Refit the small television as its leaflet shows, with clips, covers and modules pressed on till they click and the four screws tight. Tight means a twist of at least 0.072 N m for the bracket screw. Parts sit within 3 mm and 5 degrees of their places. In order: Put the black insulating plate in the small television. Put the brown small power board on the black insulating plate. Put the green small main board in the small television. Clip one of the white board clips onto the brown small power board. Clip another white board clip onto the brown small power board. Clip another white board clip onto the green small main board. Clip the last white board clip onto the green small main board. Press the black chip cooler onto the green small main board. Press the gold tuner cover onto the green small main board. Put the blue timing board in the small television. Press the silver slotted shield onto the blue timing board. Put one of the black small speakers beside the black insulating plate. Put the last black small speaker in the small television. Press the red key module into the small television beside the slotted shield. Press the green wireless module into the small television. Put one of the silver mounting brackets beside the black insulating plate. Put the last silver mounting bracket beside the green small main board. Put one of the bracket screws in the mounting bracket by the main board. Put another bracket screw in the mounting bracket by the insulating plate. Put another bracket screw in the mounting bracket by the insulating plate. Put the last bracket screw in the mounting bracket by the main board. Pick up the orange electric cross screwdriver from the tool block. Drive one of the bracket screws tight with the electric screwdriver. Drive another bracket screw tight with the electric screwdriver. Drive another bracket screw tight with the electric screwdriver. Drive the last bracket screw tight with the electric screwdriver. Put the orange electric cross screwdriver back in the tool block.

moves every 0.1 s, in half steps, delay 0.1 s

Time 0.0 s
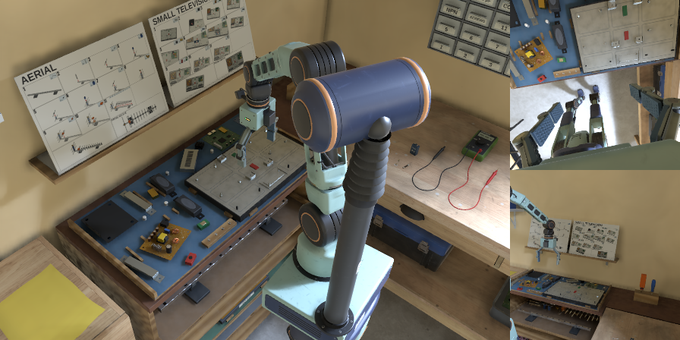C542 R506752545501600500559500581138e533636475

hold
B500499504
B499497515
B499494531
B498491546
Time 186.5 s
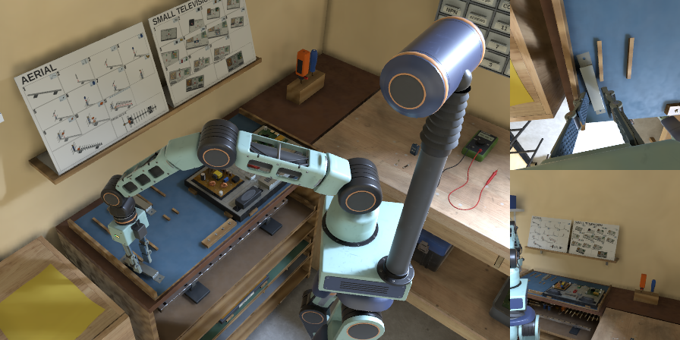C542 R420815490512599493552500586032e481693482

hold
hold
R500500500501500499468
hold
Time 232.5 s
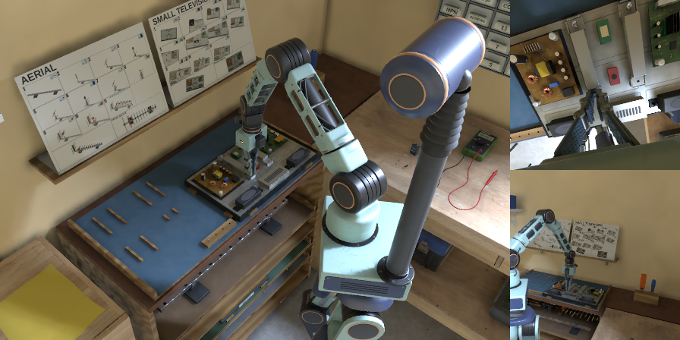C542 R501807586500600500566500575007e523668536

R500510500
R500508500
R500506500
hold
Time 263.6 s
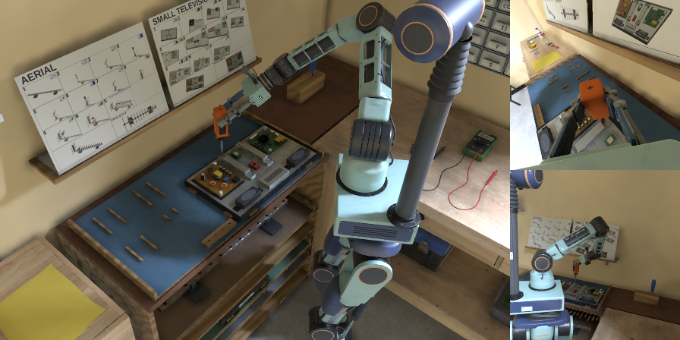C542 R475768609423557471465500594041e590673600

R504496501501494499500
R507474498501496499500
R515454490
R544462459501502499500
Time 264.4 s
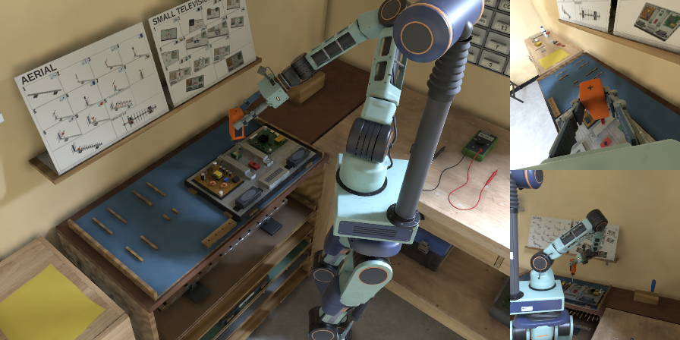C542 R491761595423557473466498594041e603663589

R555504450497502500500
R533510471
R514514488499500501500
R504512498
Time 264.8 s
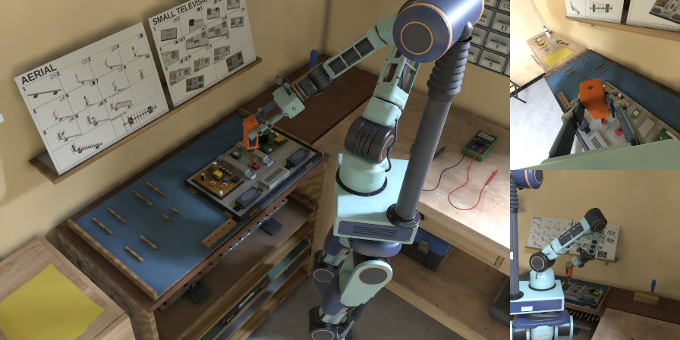C542 R501763586422557474468499595041e615662583

R500508500
hold
hold
hold
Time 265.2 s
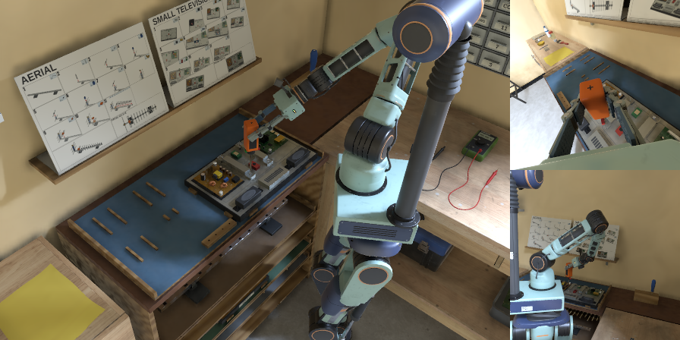C542 R501764586422556474468499595041e616664584

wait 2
R499508501
R497518503499500499500
R497520503
R497516500
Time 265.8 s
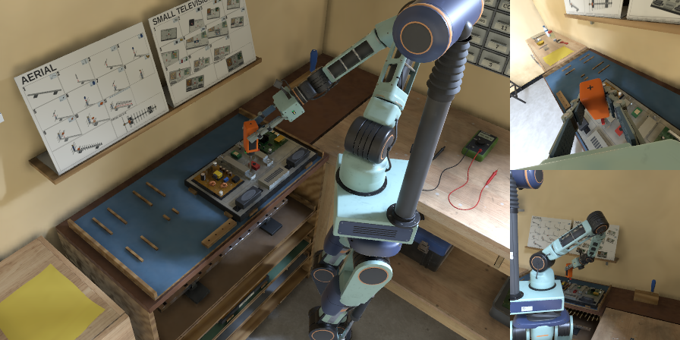C542 R501766586422556473468500595041e616665586

hold
hold
R499514501
hold
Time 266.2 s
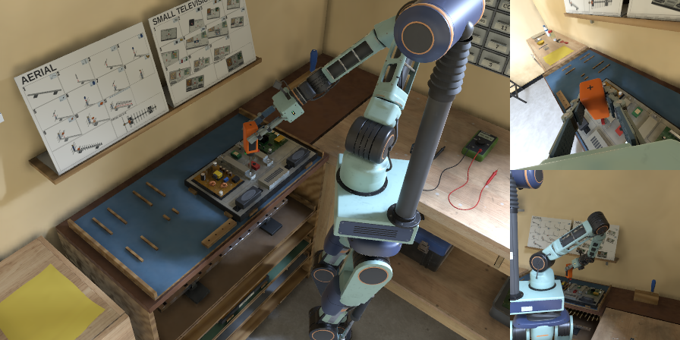C542 R501767586422557473468500595041e615665586

hold
R499514501
hold
hold
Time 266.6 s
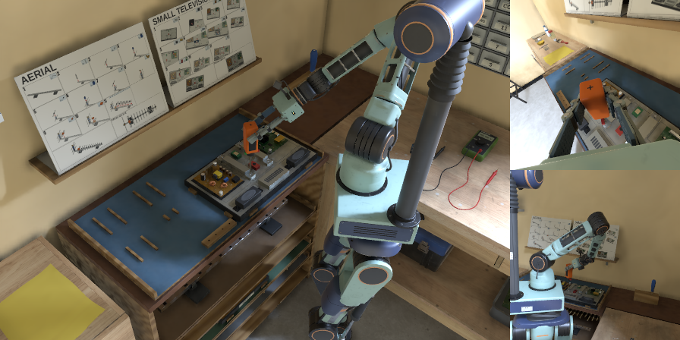C542 R501767586422556473467500595041e615666586

hold
R499514501
hold
hold
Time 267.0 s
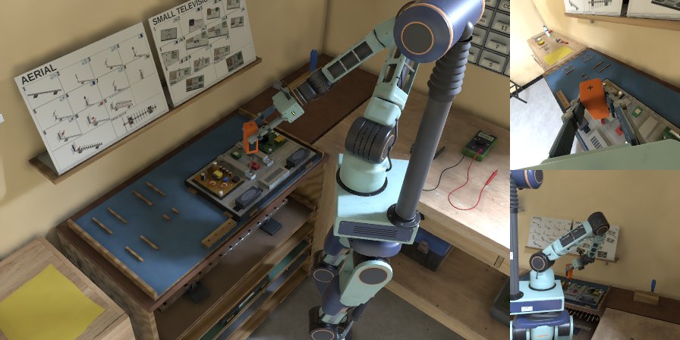C542 R501767586422556473467500595041e615666587

R497514500
hold
hold
R499514501
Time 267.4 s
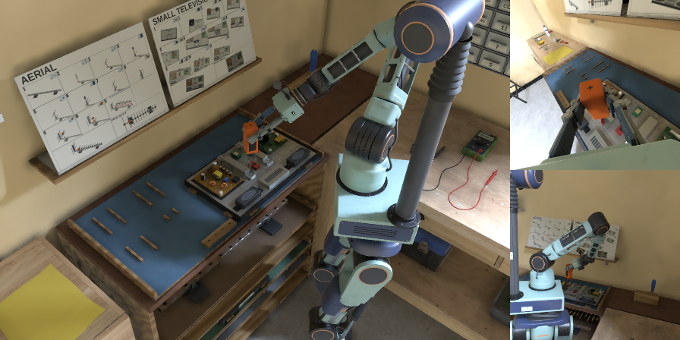C542 R501767586422557473467500595041e615666587

hold
hold
hold
R499514501
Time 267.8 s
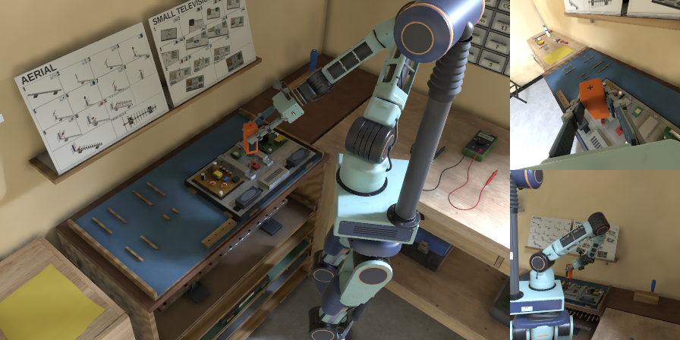C542 R501768586422556473467500595041e615666587

hold
hold
hold
hold
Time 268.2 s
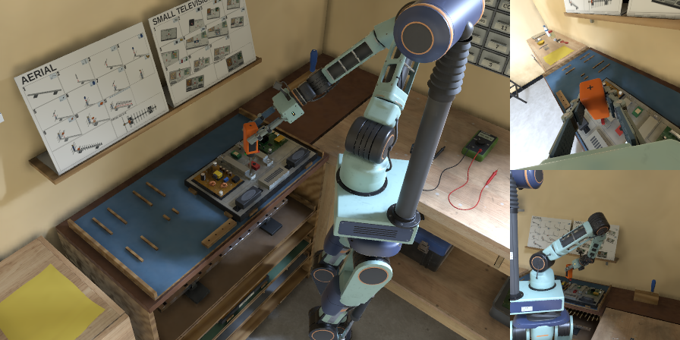C542 R501768586422556473467500595041e615666587

R497514500
R499512501
hold
hold
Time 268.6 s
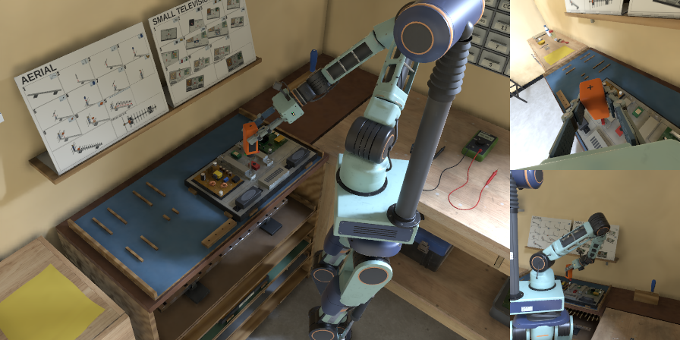C542 R501768586422556472467500594041e615667587

R500508503500500500500
R501504501500496500500
R501500501501496499500
R503494503501498499500
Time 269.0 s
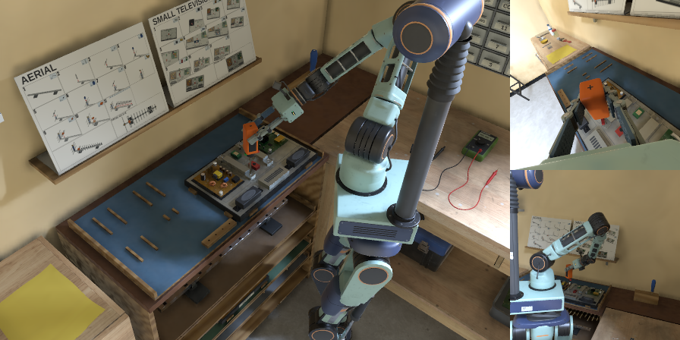C542 R501768586423556469463500593041e613666588

R509472508e491470478
R519450521e492452459
R545462548503504500500e509466462
R566488573500506503500e526496478
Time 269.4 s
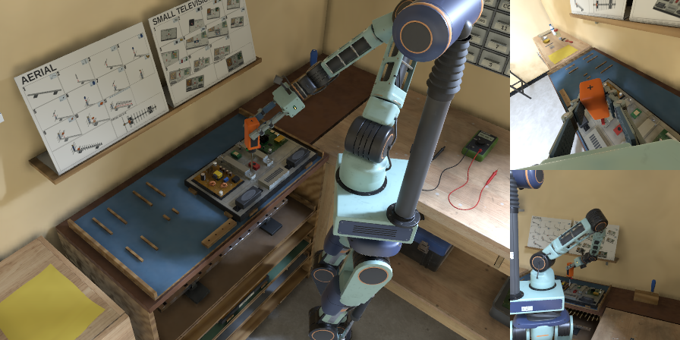C542 R504761589424557469462500593041e613659581

R570500577499508504500e528510491
R554504559499506501500e521510498
R529510533500504500500
R513516515
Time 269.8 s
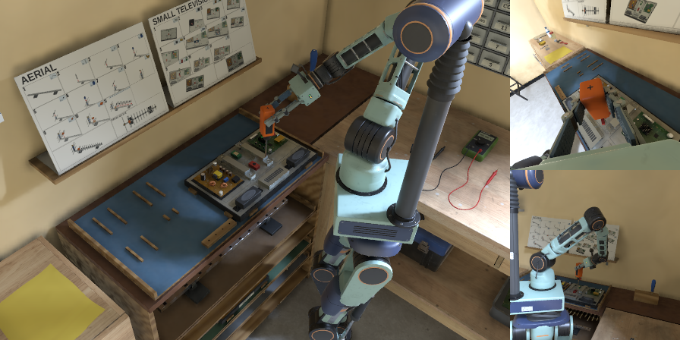C542 R516761603422556472467500594041e617661580

R504514504
R501508501
hold
hold
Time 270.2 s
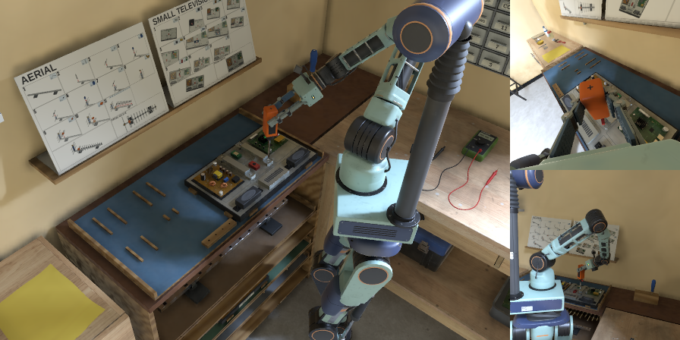C542 R518764605422556473467500595041e619663582

hold
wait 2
R499508499
R497518500
R497522500
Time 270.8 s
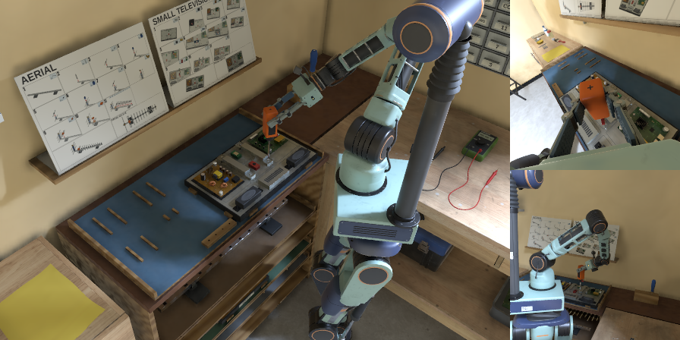C542 R518766605422556473467500594041e619663582

R500516500
R499514499
hold
hold
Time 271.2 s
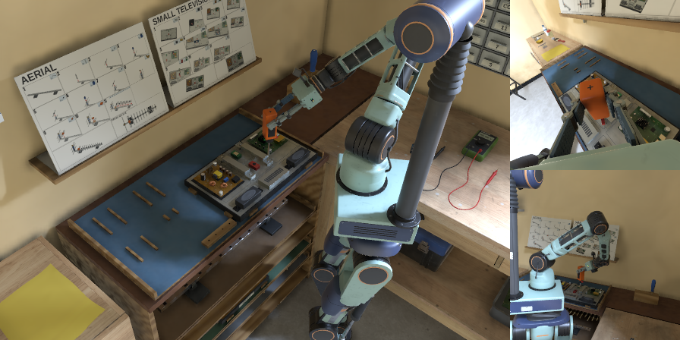C542 R517767605422556473467500594041e619665584

hold
hold
hold
hold
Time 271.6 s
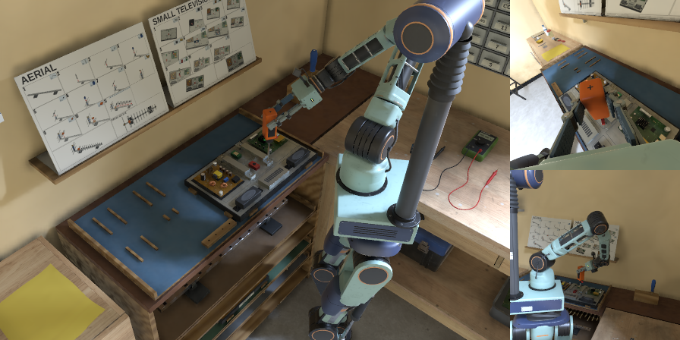C542 R517767605422556473467500594041e619665584

hold
hold
R499514501
hold
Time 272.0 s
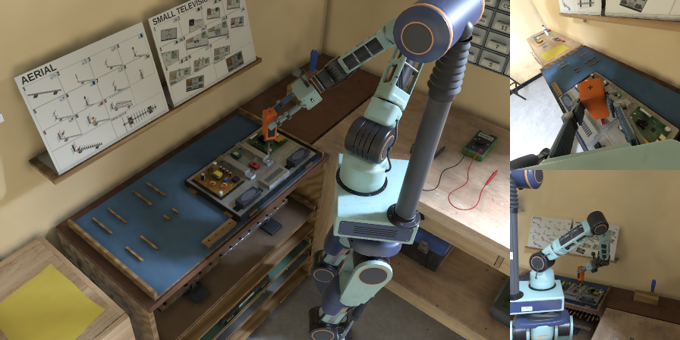C542 R517767605422556473467500594041e619665584

hold
hold
hold
hold
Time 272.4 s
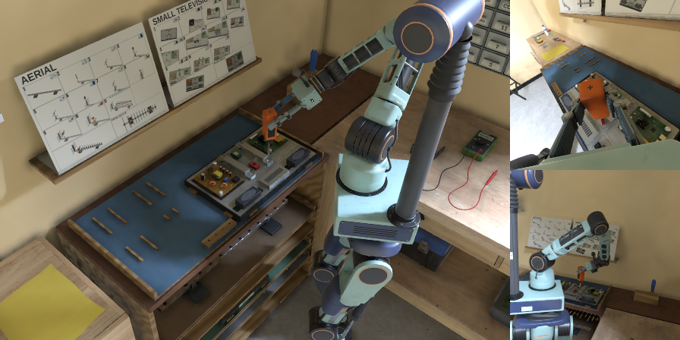C542 R517767605422556473467500594041e619665584

hold
hold
R499512501
hold
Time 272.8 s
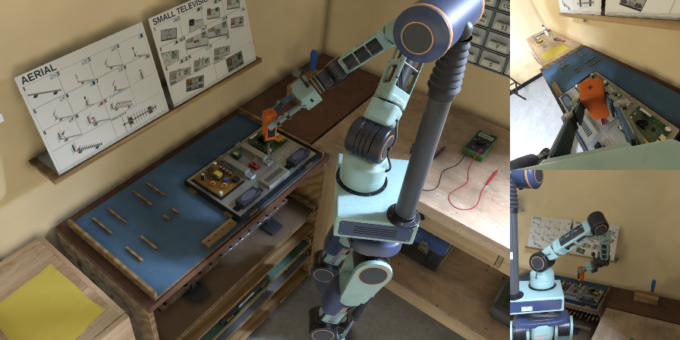C542 R517768605422556473467500594041e619665584

R499512501
hold
R500512500
hold
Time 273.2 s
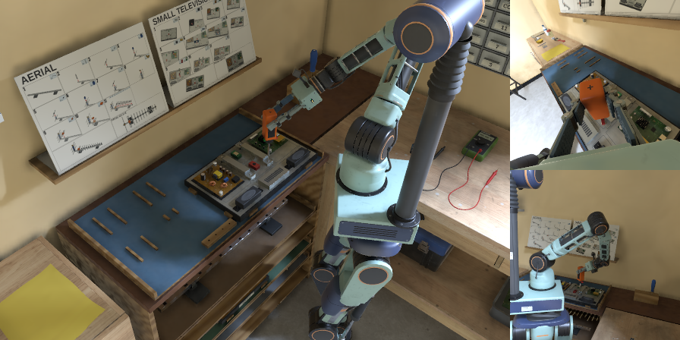C542 R517768605422556473467500594041e619666584

R499512501
hold
R499510501
hold
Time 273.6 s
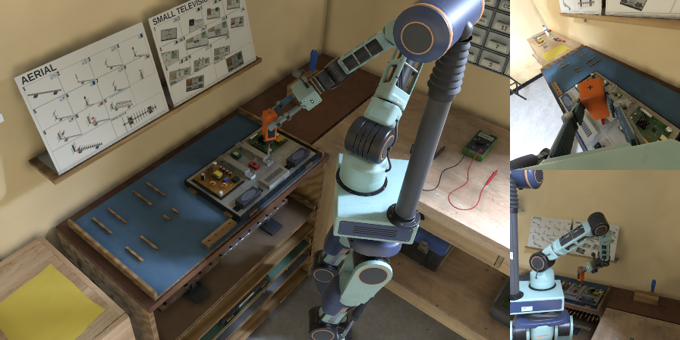C542 R517768605422556472467500594041e619666585

hold
R499512501
hold
hold
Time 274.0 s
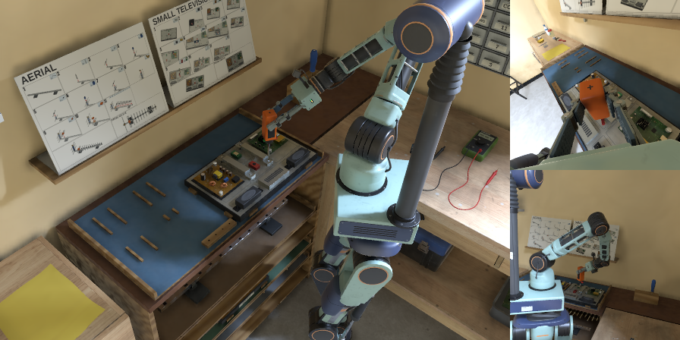C542 R517768605422556472466500594041e618666585

R501510501500500500500
R503506503500498500500
R503502503500498500500
R503496503500494500500
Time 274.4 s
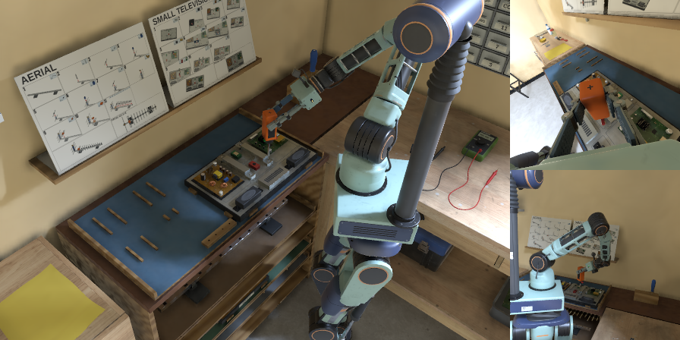C542 R517768605422555470464500593041e618666585

R502474504
R505454515501500496500
R517460552501512493500
R528480590501522490500
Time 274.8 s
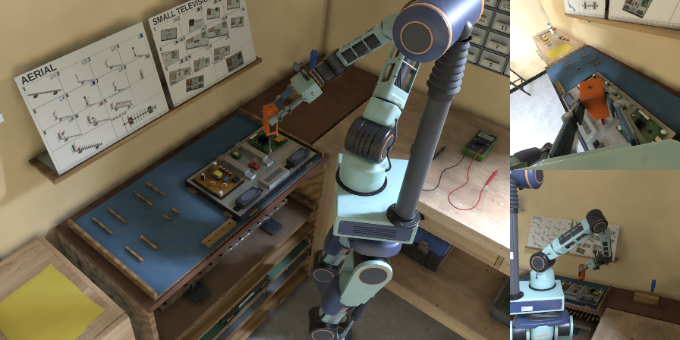C542 R519762610424558471465501594041e615661582

R536492613503526491500
R536494613503528491500
R536496613501530493500
R536496616503532494500
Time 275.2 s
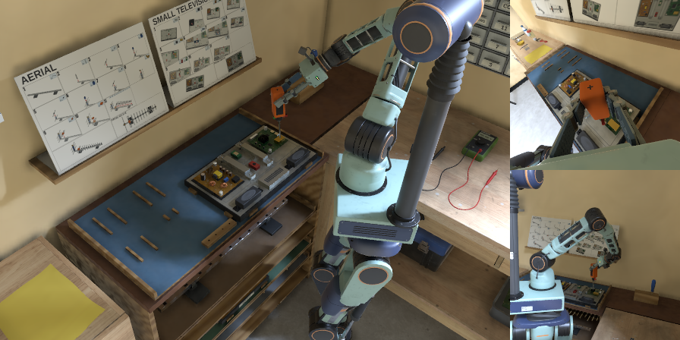C542 R526760631424563485482502598041e614661582

R538496615503530494500
R536494613503530494500
R535494612503530497500
R535494612504532498500
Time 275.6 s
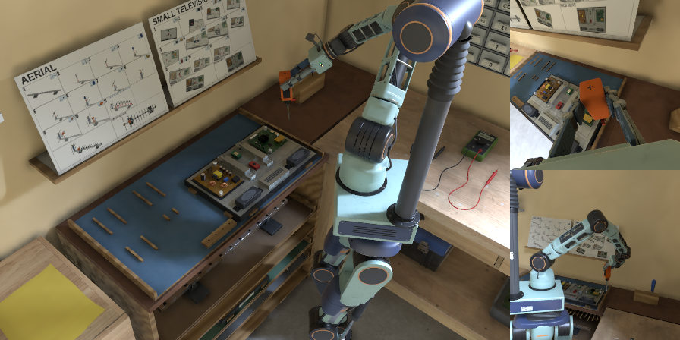C542 R534760656425566503504501600041e612664586

R536494613504532501500
R536492613504532504500
R536494613504532504500
R538494615504530504500
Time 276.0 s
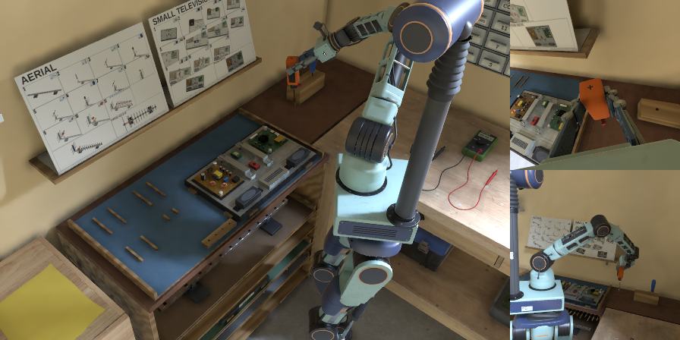C542 R541759681427565521527499596041e612669591

R538492615504530507500
R538494615506530508500
R536494611506530508500
R533492605505528510500
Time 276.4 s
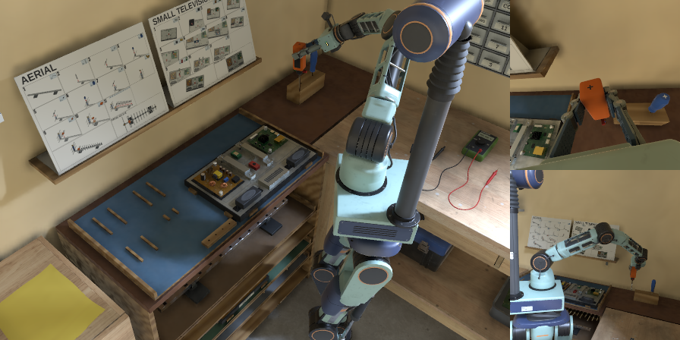C542 R550758709431561540549499587041e609681600

R528494587505524510500
R522496567506518508500
R514500543504512504500
R508504521503506503500
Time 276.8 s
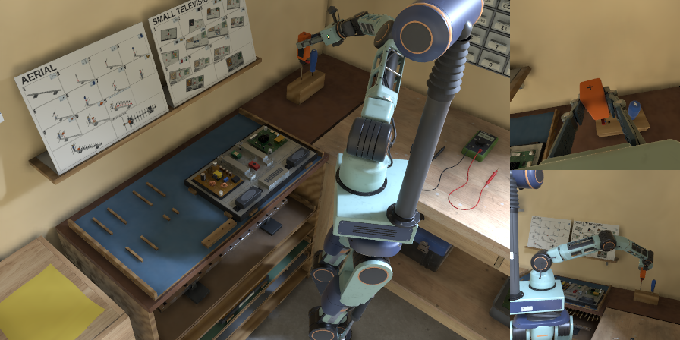C542 R555758724434556550560500580041e607691605

R502506507
R501506501
hold
hold
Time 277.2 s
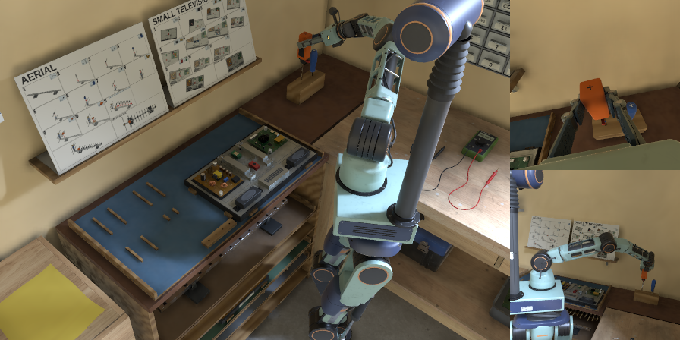C542 R556759725434555551561499579041e607692606

hold
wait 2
R499508499
R498520496
R498526496
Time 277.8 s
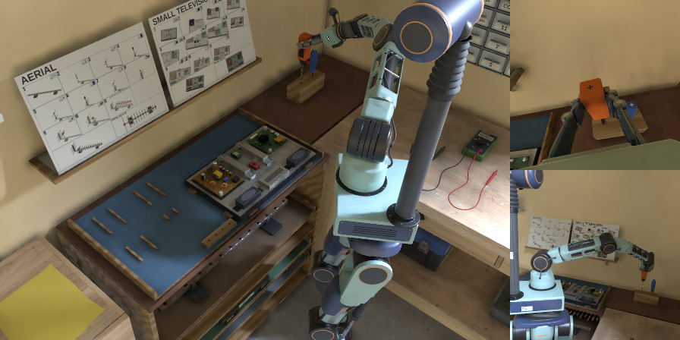C542 R555761725434555551561499579041e607693606

R501528499
R500538500
R500548500499502501500
R500552500
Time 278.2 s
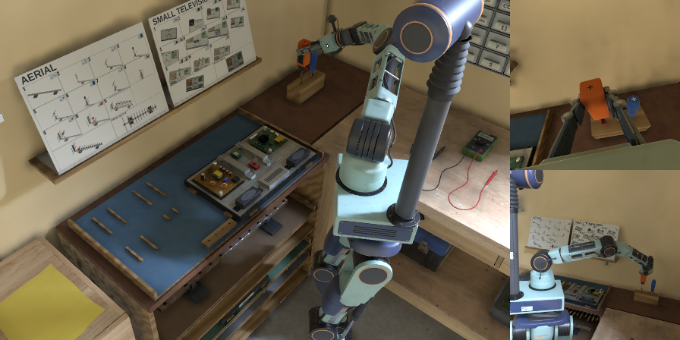C542 R555768724434555551561499579041e608697607

R500548500500500500500
R501536499
R500522500500500500521
R501510499
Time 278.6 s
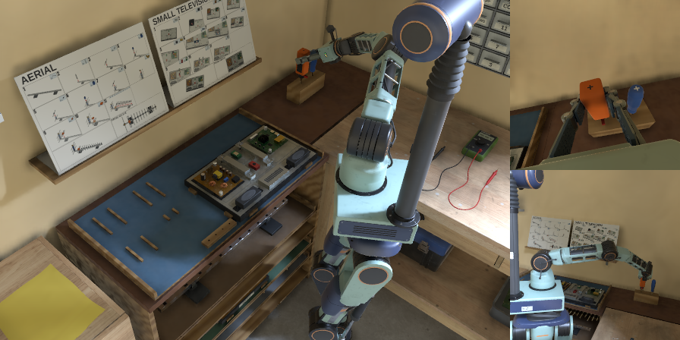C542 R555778725434555551561500579041e609703608

hold
hold
hold
hold
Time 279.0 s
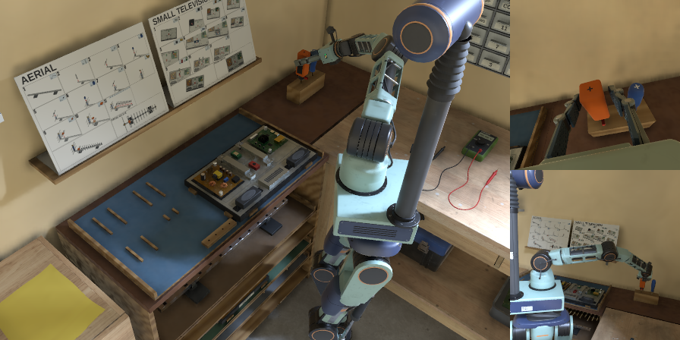C542 R555779724434555552561500579062e609704608

R500500500
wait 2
R512490490
R526478481
R543464469
R550458459
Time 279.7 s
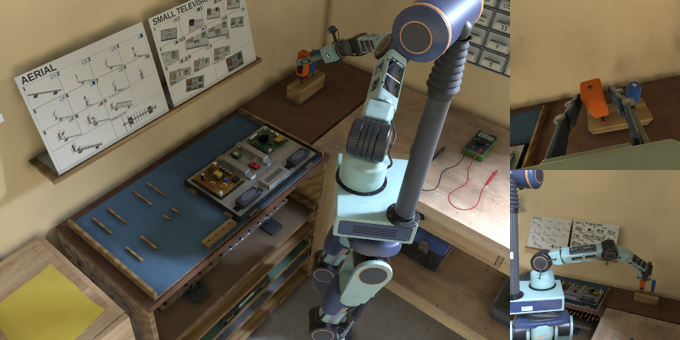C542 R558776723434555552562499579062e612701607

R552456459
R547460462
R534472472
R522482482
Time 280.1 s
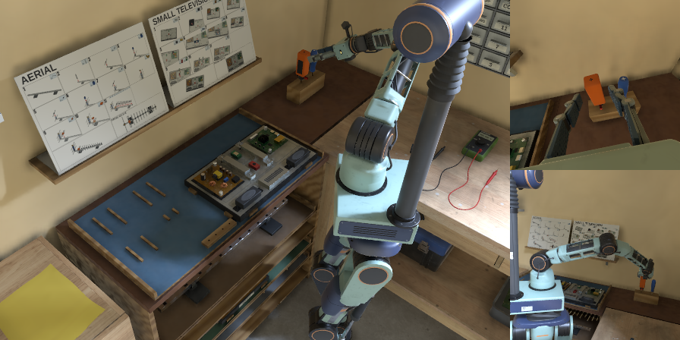C542 R569767714434555552562499579062e621690599

R510492493
R503498497
hold
hold
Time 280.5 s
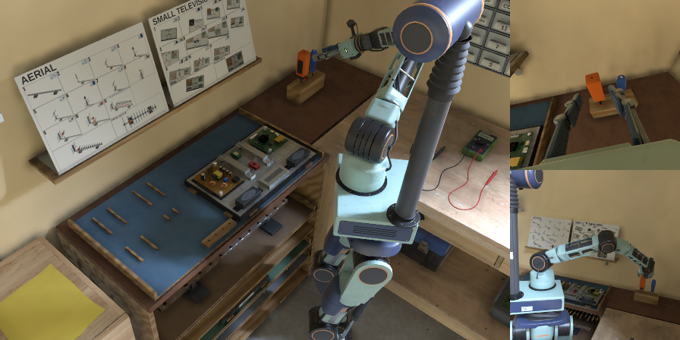C542 R572765712434555552562500579062e623687597

hold
hold
hold
hold
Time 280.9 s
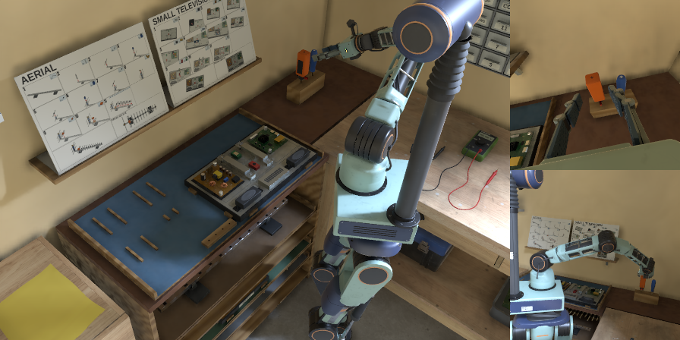C542 R572765712434555552561500579062e623687597

hold
hold
hold
hold
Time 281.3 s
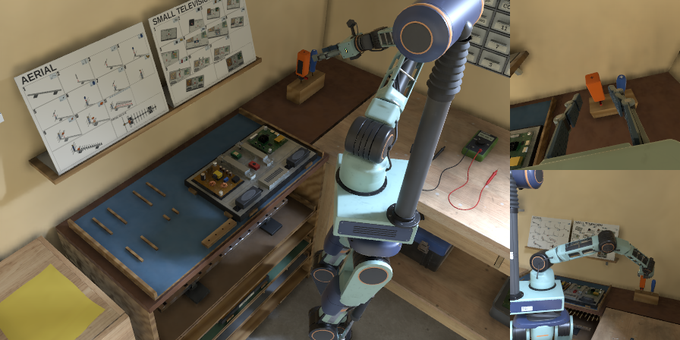C542 R572765712434555551561500579062e623687597

done
